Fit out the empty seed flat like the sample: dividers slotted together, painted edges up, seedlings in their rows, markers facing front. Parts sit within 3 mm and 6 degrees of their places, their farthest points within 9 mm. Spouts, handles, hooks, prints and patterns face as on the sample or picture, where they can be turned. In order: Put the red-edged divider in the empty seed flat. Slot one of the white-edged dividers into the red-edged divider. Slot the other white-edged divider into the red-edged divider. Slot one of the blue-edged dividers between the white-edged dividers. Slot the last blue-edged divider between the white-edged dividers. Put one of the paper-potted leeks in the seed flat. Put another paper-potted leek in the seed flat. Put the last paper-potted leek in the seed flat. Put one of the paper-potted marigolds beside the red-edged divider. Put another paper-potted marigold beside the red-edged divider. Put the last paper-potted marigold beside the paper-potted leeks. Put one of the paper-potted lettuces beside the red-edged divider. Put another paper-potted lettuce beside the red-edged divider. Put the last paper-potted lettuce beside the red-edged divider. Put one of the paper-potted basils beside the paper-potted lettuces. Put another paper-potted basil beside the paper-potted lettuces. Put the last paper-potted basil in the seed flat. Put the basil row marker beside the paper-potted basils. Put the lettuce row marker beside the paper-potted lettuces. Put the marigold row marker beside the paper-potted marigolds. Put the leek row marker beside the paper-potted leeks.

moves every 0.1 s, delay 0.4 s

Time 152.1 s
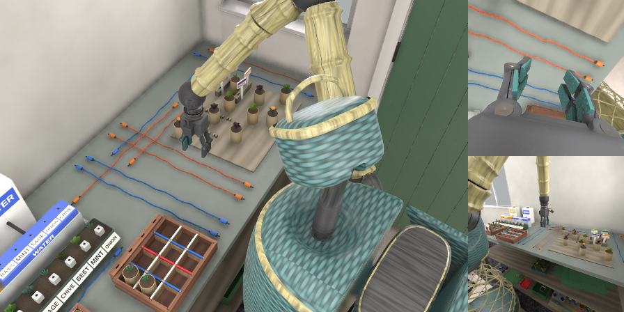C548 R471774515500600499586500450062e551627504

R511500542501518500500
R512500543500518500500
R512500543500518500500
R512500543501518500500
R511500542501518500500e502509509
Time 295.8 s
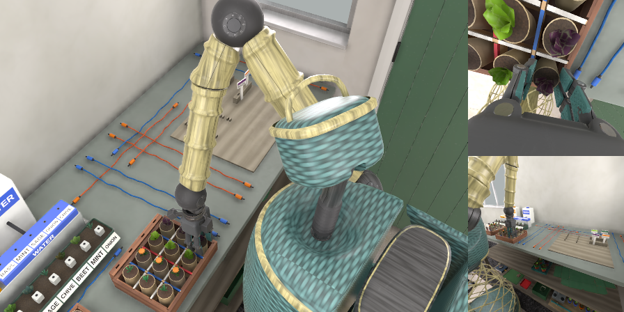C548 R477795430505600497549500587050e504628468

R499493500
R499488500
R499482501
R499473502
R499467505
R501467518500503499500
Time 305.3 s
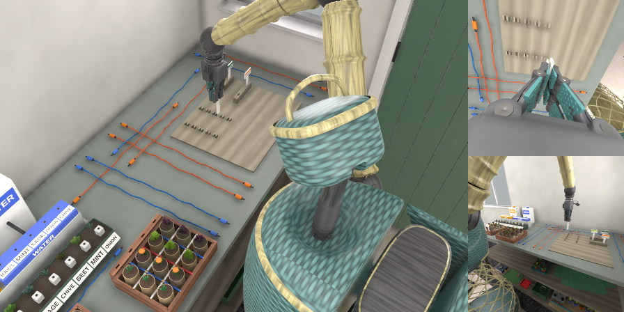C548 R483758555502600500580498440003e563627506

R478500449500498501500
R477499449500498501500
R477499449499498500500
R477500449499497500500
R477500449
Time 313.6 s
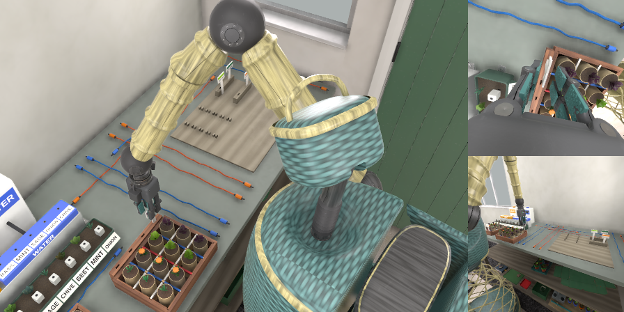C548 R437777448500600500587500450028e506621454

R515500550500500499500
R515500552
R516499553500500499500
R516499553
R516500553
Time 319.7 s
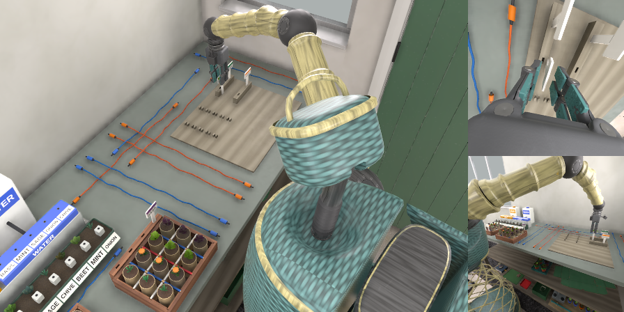C548 R486787623507600497587493451020e549678540

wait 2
R499495499
R499491499
R500486499
R500484499
R500482500
R500479500
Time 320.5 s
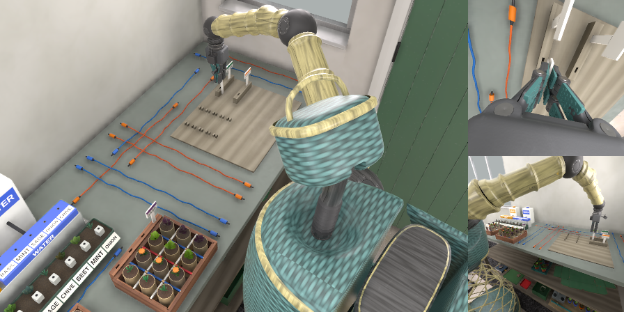C548 R486785623507600497587493451003e549677539

R500472499
R499464499
R498455497
R497449492
R494451480
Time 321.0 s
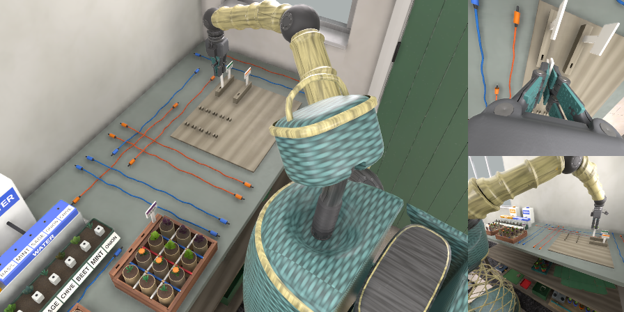C548 R486775624506600497587493451003e551672537

R490460468e511468484
R486474457
R483487450
R482496447499500501500
R482498446
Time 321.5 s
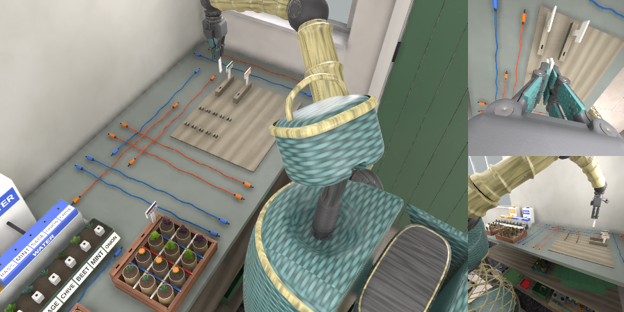C548 R484750615506600497587493451003e555657530

R483499446500500501500
R483499446
R483499446
R483499446499500501500
R482500446
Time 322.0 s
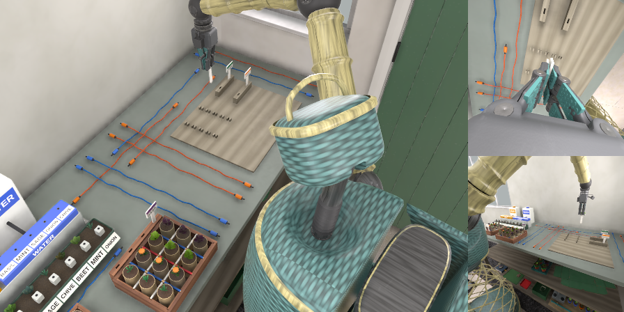C548 R475747587505600498587494451003e558641520

R483500447
R482499446500500501500
R482498447
R483499447
R483500446
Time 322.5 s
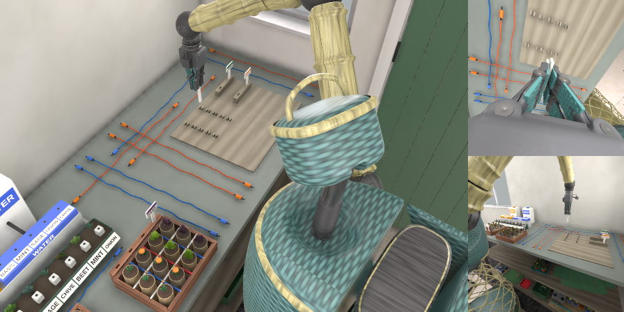C548 R466747557504600498587495451003e555629508

R483499447
R483499447500500501500
R483499447
R483499447
R482500447499500501500
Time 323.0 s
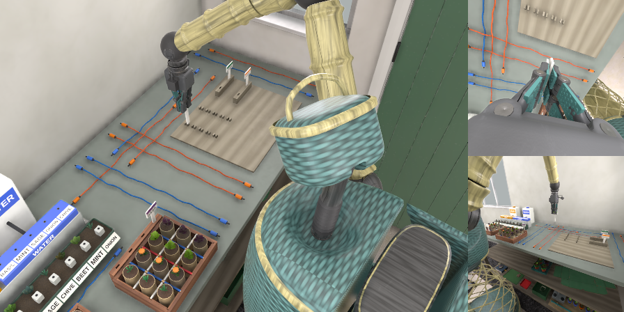C548 R457747528503600498587496451003e548621495

R482500448
R483499447500500501500
R483498447
R483499447
R482499448
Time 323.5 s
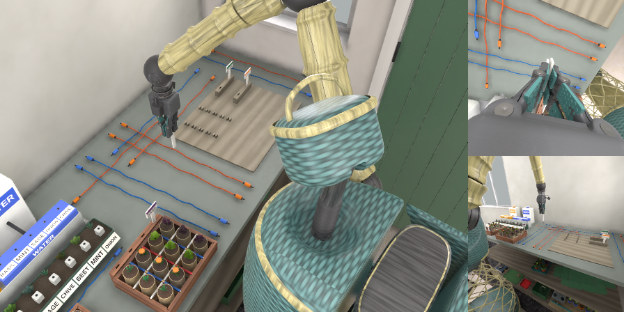C548 R449747498502600499587497451003e539615481

R483500448499500501500
R483500448
R483501447500500501500
R483503448
R484508451
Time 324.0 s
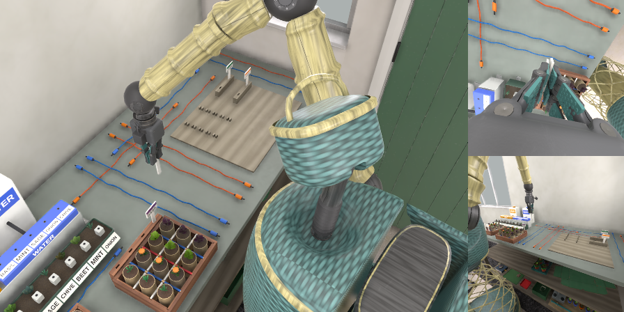C548 R440746469501600499587499451003e530611464

R485512456
R489517467499500501500
R493519479
R497516490
R499510496
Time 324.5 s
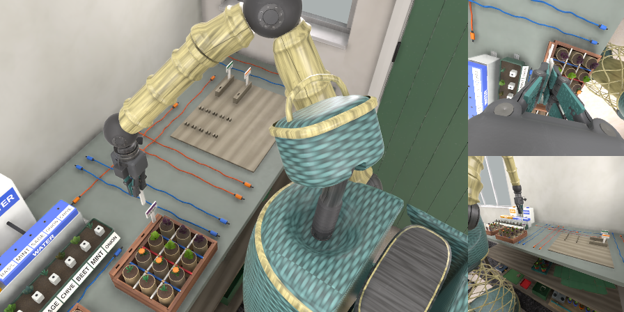C548 R431750441501600500587499451003e519611448

R500505499
R500502500
hold
hold
hold
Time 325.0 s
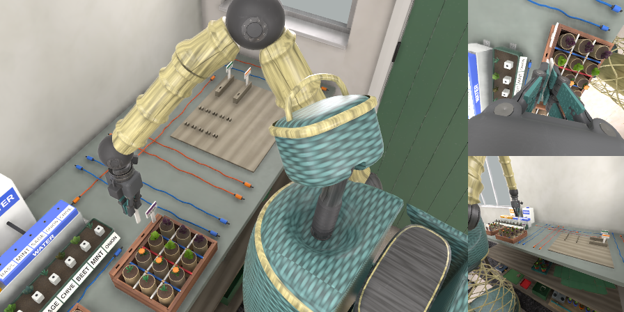C548 R430757435500600499587500451003e513614445

hold
hold
R500500500
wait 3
R500500500
hold
hold
R500504500
R500510500501500500500
R500518499
R500525499
R500528500
R501527500
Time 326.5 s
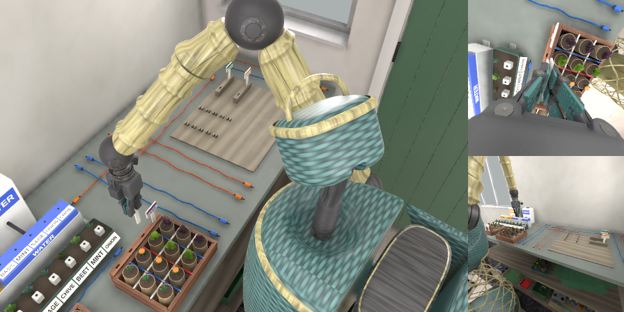C548 R430759435500600499587500451003e511615445

R501519500
R500510500
R501505499
hold
R500500500
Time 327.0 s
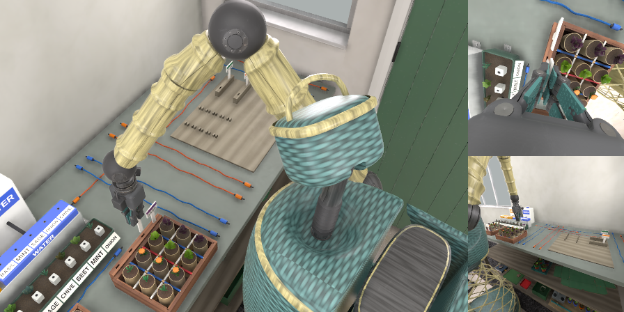C548 R430772435500600500587500451003e503620444

hold
R500500500
hold
hold
hold
hold
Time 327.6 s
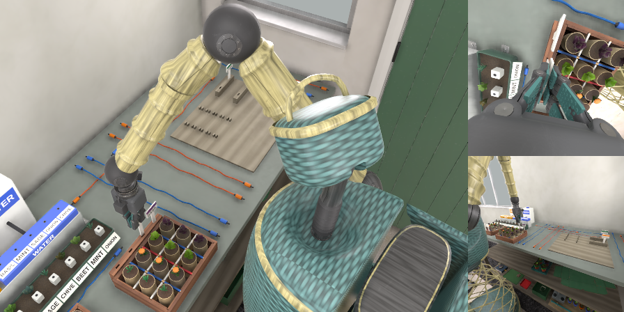C548 R430774435500600500587500451003e502621444

R500501500
R500502500500501500500
R500503500
R500504500
R500505500
R500506500
R500506500
R500505500
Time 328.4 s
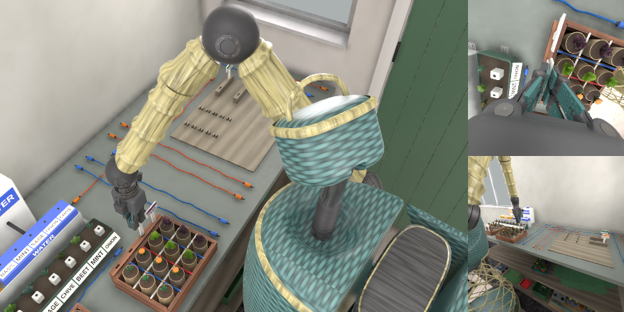C548 R430775435500600500587500450003e501622443

R501505500
R501505499
R500506499
R500506500
R500505500
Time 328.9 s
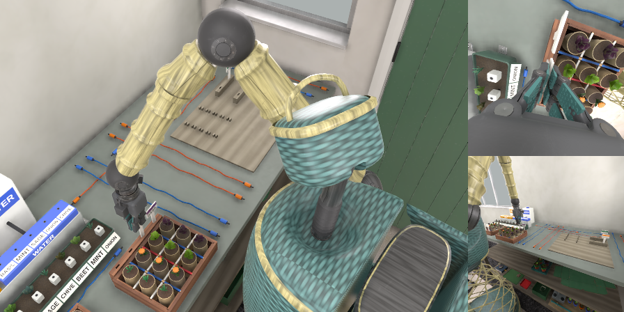C548 R430779435500600500587500450003e498623443

R500505500
R500504500
R500500500
hold
hold
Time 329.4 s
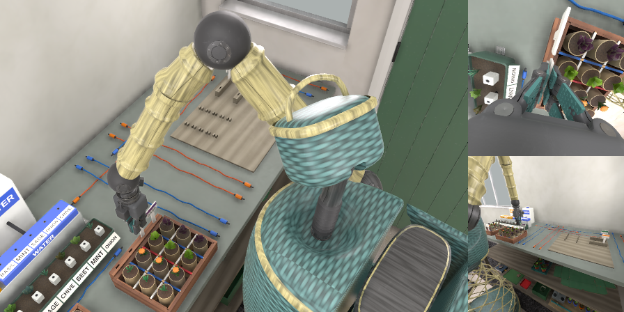C548 R430782435500600500587500450003e496625443

hold
hold
hold
R500500500500500500522
hold
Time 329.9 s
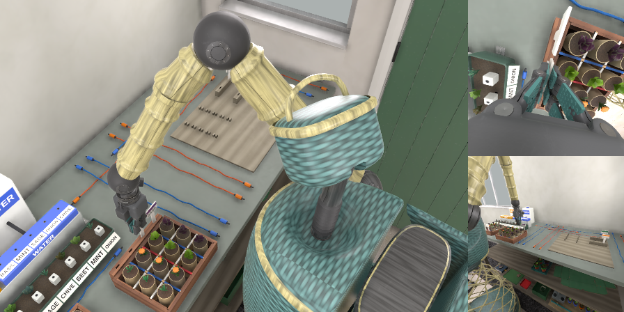C548 R430782435500600500587500450003e497625443

hold
hold
hold
hold
R500499499
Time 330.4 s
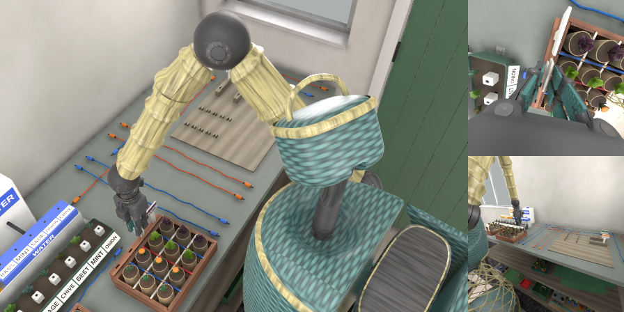C548 R430782435500600500587500450028e497625443

R500495499
R500491500
R500487500
R501485501
R503484506
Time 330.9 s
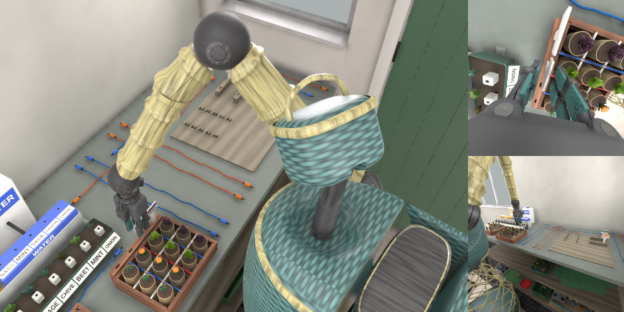C548 R430781435500600500587500450028e497624443

R506486513
R512491526
R517497538
R520500545
R522500547
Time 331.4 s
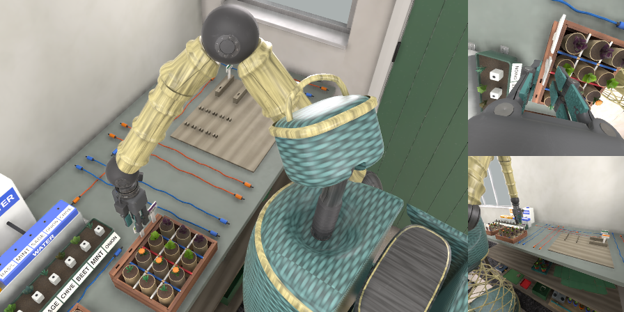C548 R430774437500600500587500450028e503620446

R523499548
R523499549
R523500550
R522500549
R522500549
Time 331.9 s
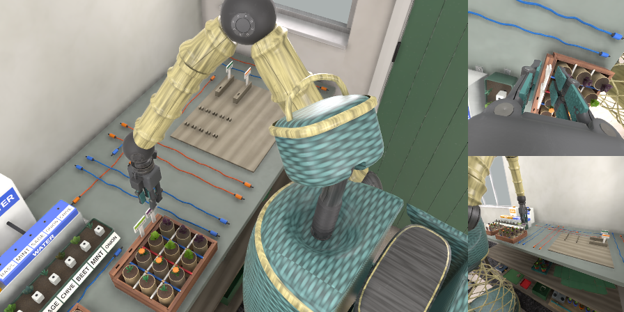C548 R440772459499600500587500450028e514619462

R522499548
R522499549
R522499549e522503522
R523500549
R522499549
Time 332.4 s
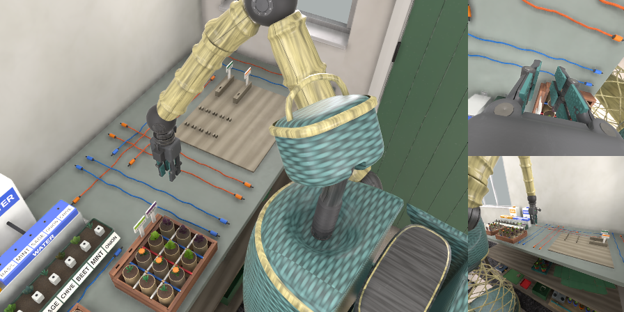C548 R452772487499600500587500450028e527620480

R522499549
R522500549
R522500549
R522500548
R522499548
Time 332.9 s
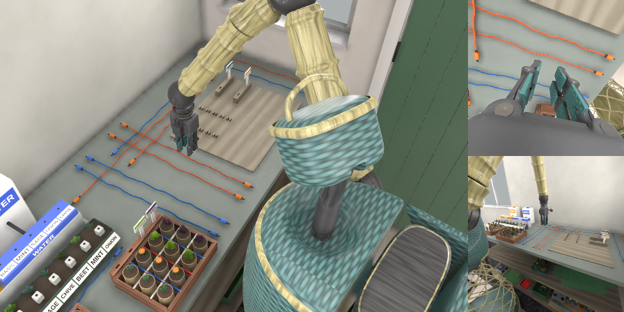C548 R464772515499600500587500450028e540623495

R522499549
R522499550
R522500549
R522500549
R522500548
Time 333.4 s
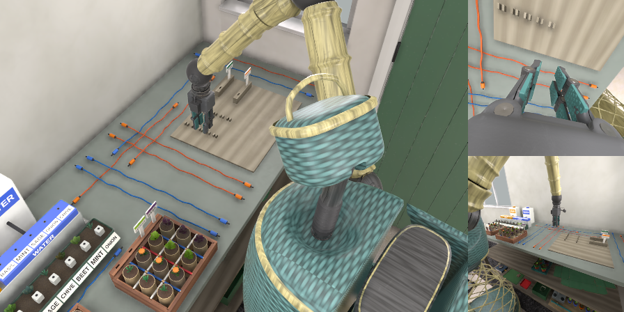C548 R476772542499600500587500450028e554630508

R522499548
R522499549
R522500549
R522500549
R522500549501499499500
